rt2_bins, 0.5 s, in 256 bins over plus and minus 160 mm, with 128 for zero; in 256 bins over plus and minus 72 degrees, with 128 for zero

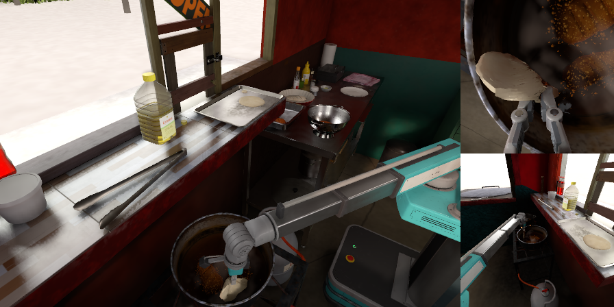R 518 800 838, 5 5 -100, 70 -71 0, 6. Camera 271 1164 1628, 47 -67 -57, -82 -57 0

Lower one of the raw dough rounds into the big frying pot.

0 128 128 105 128 128 128 227
